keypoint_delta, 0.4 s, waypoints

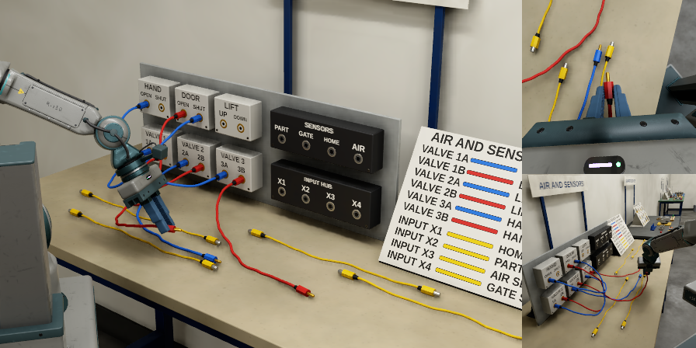R -209 764 1671, 48 86 -18, -35 0 -94, 14. Base. Camera 847, 0 36 93, 100 1 0

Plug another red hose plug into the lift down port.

R515459523493499544521499568 B500500500
